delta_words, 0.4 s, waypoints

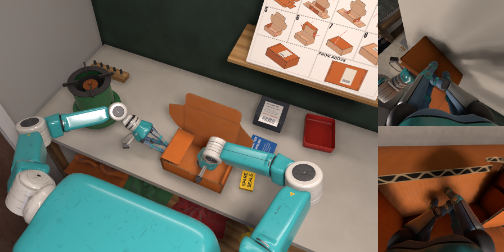R 73 1063 626, -11 94 33, -31 -35 89, 0, tips 0 21 112, 17 0 130, 0 25 131, -17 0 130. L -92 1037 688, 75 58 -32, -54 82 20, 0, tips 0 -19 113, 17 0 131, 0 -22 130, -13 0 130. Base. Camera 1945, 1 80 60, 100 -1 0

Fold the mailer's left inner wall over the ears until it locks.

R down 13 near 1 tipnear 1t500502498i507500501m500497499r500500500 L right 15 up 21 near 2 tipaway 3 cw 4 tipleft 2t500497498i500500500m500503499r496500500 B500500500
